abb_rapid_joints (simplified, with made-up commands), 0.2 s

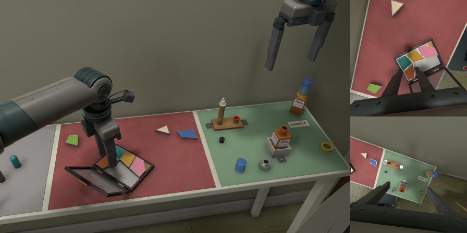R joints 124 55 -103 85 -72 106 -146, 599 -433 1050, 0 0 -100, -6 -100 0, 128. L joints 98 23 -101 86 98 -82 -15, 664 96 812, 0 0 -100, -97 -23 0, 48. Torso joints 548. Camera 85 150 1489, 67 -31 -68, -40 -92 2
T_ROB_R: MoveAbsJ [123.8,54.6,-103.5,85.2,-71.8,105.7,-145.7], v10, fine, tool0;
T_ROB_R: g_MoveTo 128.0;
T_ROB_L: MoveAbsJ [98.0,22.9,-101.4,86.2,97.9,-82.2,-14.6], v10, fine, tool0;
T_ROB_L: g_MoveTo 47.5;
Set_torso [547.9];

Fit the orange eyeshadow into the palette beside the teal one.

T_ROB_L: MoveAbsJ [98.0,22.8,-101.4,86.1,97.9,-82.3,-14.6], v10, fine, tool0;
T_ROB_L: g_MoveTo 52.3;
